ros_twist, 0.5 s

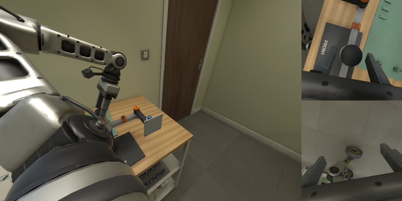R 100 -499 788, 0 0 -100, -87 -50 0, 110. L 119 481 1053, -48 -2 -88, -4 100 1, 59. Base. Head 55 30. Camera 92 74 1295, 50 71 -50, 82 -57 0

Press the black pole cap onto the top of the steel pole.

right_twist: {linear: {x: 0.000, y: 0.000, z: 0.000}, angular: {x: 0.00, y: 0.00, z: 0.00}}
right_gripper: {position: 0.110}
left_twist: {linear: {x: 0.020, y: -0.065, z: 0.112}, angular: {x: 0.00, y: 0.00, z: 0.56}}
left_gripper: {position: 0.059}
cmd_vel: {linear: {x: 0.000, y: 0.000}, angular: {z: 0.000}}
head: {pan: 0.00, tilt: 0.00}
